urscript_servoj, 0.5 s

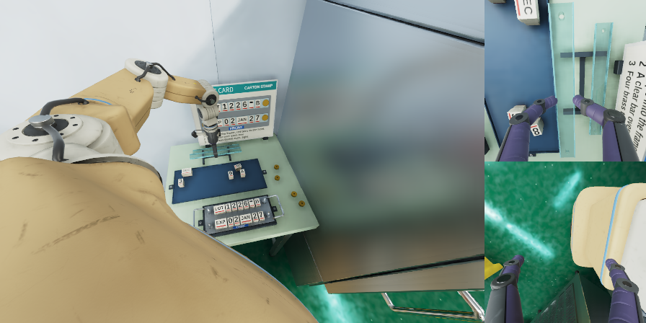R joints 9 21 -124 45 4 -23 30, -3 -303 597, 0 0 -100, 0 100 0, 126, tips 0 -74 146, 0 74 147. L joints 81 56 -113 65 -59 8 -24, 380 527 927, 0 0 -100, 58 81 0, 24, tips 0 20 145, 0 -20 146. Torso joints 657. Base. Head 43 50. Camera 70 54 1521, 46 44 -77, 68 -73 0
servoj([0.1528, 0.3647, -2.1629, 0.7802, 0.0779, -0.3934, 0.5199]) # right
rq_move(0) # right
set_thumb([0.000, -0.074, 0.146]) # right
set_index([0.000, 0.074, 0.147]) # right
servoj([1.4072, 0.9854, -1.9690, 1.1265, -1.0376, 0.1319, -0.4238]) # left
rq_move(207) # left
set_thumb([0.000, 0.020, 0.145]) # left
set_index([0.000, -0.020, 0.146]) # left
set_torso([0.657])
set_base([0.000, 0.000, 0.0000])
set_head([0.7541, 0.8796])

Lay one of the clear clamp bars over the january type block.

servoj([0.1540, 0.3653, -2.1626, 0.7821, 0.0765, -0.3938, 0.5200]) # right
servoj([1.4239, 1.0607, -1.9382, 1.6637, -1.0801, -0.1172, -0.0353]) # left
rq_move(237) # left
set_thumb([0.000, -0.002, 0.136]) # left
set_index([0.000, 0.013, 0.130]) # left
